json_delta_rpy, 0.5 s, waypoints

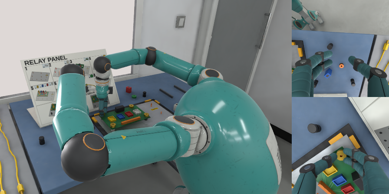R 510 19 46, 0 0 -100, 47 -88 0, 13, tips 0 -16 144, 12 15 146, -12 14 146. L 420 309 117, 1 -1 -100, 50 87 0, 37, tips 0 27 145, 12 -26 147, -12 -26 147. Base. Camera -17 804 623, 33 -82 -46, -91 -41 8

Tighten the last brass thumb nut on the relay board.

{"right": {"position": {"x": 0.5, "y": 0.4, "z": 2.4}, "rotation": {"roll": 0.0, "pitch": 0.0, "yaw": -15.8}, "grip": 0.15, "thumb": {"thumb_x": 0.0, "thumb_y": -4.1, "thumb_z": 0.3}, "index": {"index_x": 0.0, "index_y": 3.5, "index_z": 0.3}, "middle": {"middle_x": 0.0, "middle_y": 4.3, "middle_z": 0.6}}, "left": {"position": {"x": -0.6, "y": -0.1, "z": -0.7}, "rotation": {"roll": 0.0, "pitch": 0.1, "yaw": 0.0}, "grip": 0.28, "thumb": {"thumb_x": 0.0, "thumb_y": 0.1, "thumb_z": 0.0}, "index": {"index_x": 0.0, "index_y": -0.8, "index_z": 0.0}, "middle": {"middle_x": 0.0, "middle_y": 0.2, "middle_z": -0.1}}, "base": {"forward": -0.1, "left": 0.1, "turn_left": 0.0}}
